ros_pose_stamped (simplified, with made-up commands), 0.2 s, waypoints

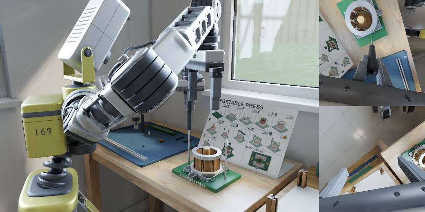R 330 -301 404, 0 0 -100, 0 100 0, 110. L 477 118 280, 0 0 -100, -97 22 0, 19. Base. Camera 42 -881 535, 28 93 -22, 96 -29 -2
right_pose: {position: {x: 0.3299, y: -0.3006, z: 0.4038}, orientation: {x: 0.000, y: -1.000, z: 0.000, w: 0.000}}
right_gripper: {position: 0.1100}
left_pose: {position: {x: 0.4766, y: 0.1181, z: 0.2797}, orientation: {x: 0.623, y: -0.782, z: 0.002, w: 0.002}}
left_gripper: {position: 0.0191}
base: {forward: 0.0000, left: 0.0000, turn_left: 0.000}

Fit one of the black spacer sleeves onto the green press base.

left_pose: {position: {x: 0.4768, y: 0.1190, z: 0.2717}, orientation: {x: 0.623, y: -0.782, z: 0.002, w: 0.002}}
left_gripper: {position: 0.0000}
